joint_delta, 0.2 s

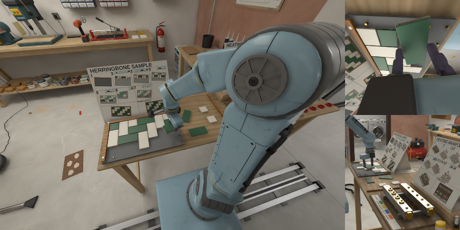R joints 28 4 44 130 -18 50 82, 384 78 78, 7 1 -100, -97 -24 -7, 48. Torso joints 407. Base. Head -15 47. Camera 16 165 534, 66 -17 -73, -25 -97 0

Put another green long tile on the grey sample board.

R441540492495448472727490 B500500500
